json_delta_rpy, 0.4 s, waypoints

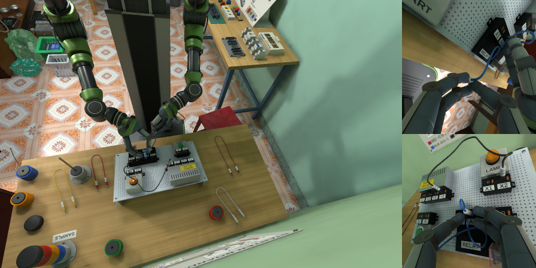R 404 13 91, 73 47 -49, 37 -88 -30, 13, tips 0 -16 145, 12 15 146, -12 13 146. L 292 55 71, 41 -53 -74, 42 -61 67, 0, tips 0 8 145, 12 -8 146, -12 0 143. Base. Camera 733 119 801, -49 16 -86, 9 99 13

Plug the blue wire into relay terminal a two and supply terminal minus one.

{"right": {"position": {"x": -47.2, "y": -53.8, "z": 31.0}, "rotation": {"roll": -2.5, "pitch": 0.5, "yaw": -3.5}, "grip": 0.13, "thumb": {"thumb_x": 0.0, "thumb_y": -1.3, "thumb_z": 0.4}, "index": {"index_x": 0.0, "index_y": 1.8, "index_z": 0.8}, "middle": {"middle_x": 0.0, "middle_y": 2.4, "middle_z": 0.5}}, "left": {"position": {"x": 14.3, "y": 11.8, "z": 21.7}, "rotation": {"roll": 4.8, "pitch": -6.1, "yaw": 0.5}, "thumb": {"thumb_x": 0.0, "thumb_y": -12.2, "thumb_z": -5.3}, "index": {"index_x": 0.0, "index_y": 20.4, "index_z": -11.5}, "middle": {"middle_x": 0.0, "middle_y": 5.5, "middle_z": -3.8}}, "base": {"forward": 0.0, "left": 0.1, "turn_left": 0.0}}
